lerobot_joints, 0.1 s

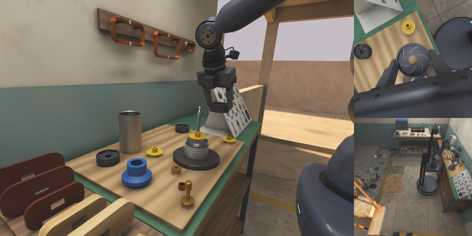R joints 0 21 98 -26 67 -69, 425 -91 183, -7 -41 -91, -98 17 0, 65. Torso joints 492. Base. Camera 237 497 281, 50 -83 -25, -85 -52 4
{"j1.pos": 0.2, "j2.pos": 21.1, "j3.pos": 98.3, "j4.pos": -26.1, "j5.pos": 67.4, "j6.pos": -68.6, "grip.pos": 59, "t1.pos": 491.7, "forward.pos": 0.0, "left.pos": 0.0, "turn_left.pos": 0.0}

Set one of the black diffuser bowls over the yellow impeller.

{"j1.pos": -4.5, "j2.pos": 19.8, "j3.pos": 93.4, "j4.pos": -24.4, "j5.pos": 74.9, "j6.pos": -67.4, "grip.pos": 50, "t1.pos": 491.6, "forward.pos": 0.0, "left.pos": 0.1, "turn_left.pos": 0.0}
